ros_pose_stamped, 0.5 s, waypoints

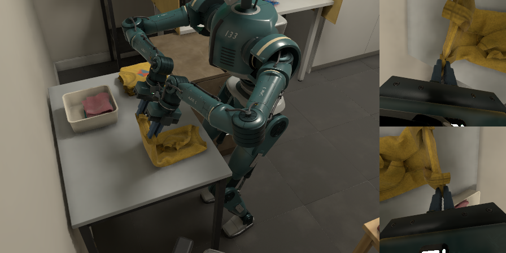R 449 -7 163, 46 -4 -89, 89 -5 46, 6. L 456 123 166, 46 -5 -89, -89 5 -46, 8. Base. Camera 722 936 988, -33 -65 -68, -89 45 0
right_pose: {position: {x: 0.4489, y: -0.0074, z: 0.1633}, orientation: {x: 0.707, y: 0.667, z: 0.156, w: 0.179}}
right_gripper: {position: 0.0063}
left_pose: {position: {x: 0.4561, y: 0.1235, z: 0.1660}, orientation: {x: -0.664, y: 0.709, z: -0.180, w: 0.155}}
left_gripper: {position: 0.0078}
base: {forward: 0.0000, left: 0.0000, turn_left: 0.000}

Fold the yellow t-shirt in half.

right_pose: {position: {x: 0.4755, y: 0.0015, z: 0.1636}, orientation: {x: 0.701, y: 0.673, z: 0.156, w: 0.177}}
right_gripper: {position: 0.0045}
left_pose: {position: {x: 0.4799, y: 0.1324, z: 0.1661}, orientation: {x: -0.669, y: 0.703, z: -0.181, w: 0.159}}
left_gripper: {position: 0.0080}
base: {forward: -0.0238, left: -0.0013, turn_left: -0.016}
